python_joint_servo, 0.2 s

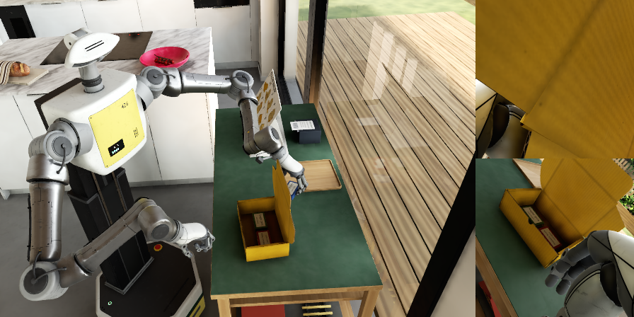R joints 27 49 -30 130 61 -75 2, 528 -170 988, 0 0 -100, 50 86 0, 35, tips 14 25 134, 25 76 136, 6 76 135, -11 43 71. L joints 49 62 -69 109 32 -59 74, 671 283 936, 0 0 -100, -100 -1 0, 43, tips 14 -20 134, 26 -80 135, 7 -80 135, -11 -47 60. Torso joints 808. Base. Camera 1064 -772 1967, -40 68 -61, 88 48 -5
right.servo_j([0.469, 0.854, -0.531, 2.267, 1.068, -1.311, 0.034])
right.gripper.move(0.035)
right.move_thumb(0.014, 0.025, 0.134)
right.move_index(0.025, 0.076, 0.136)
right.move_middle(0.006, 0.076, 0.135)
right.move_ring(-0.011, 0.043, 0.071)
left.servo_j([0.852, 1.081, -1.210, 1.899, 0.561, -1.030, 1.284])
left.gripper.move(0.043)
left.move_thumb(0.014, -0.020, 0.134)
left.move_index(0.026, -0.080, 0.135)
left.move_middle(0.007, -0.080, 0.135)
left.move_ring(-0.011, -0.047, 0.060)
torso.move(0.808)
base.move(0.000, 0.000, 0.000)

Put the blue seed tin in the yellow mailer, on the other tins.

right.servo_j([0.468, 0.854, -0.531, 2.268, 1.068, -1.310, 0.034])
right.gripper.move(0.036)
right.move_thumb(0.015, 0.025, 0.133)
right.move_index(0.025, 0.077, 0.136)
left.servo_j([0.874, 0.978, -1.226, 1.957, 0.490, -1.270, 1.505])
left.gripper.move(0.028)
left.move_thumb(0.017, -0.054, 0.125)
left.move_index(0.024, -0.065, 0.131)
left.move_middle(0.006, -0.064, 0.130)
left.move_ring(-0.011, -0.046, 0.061)
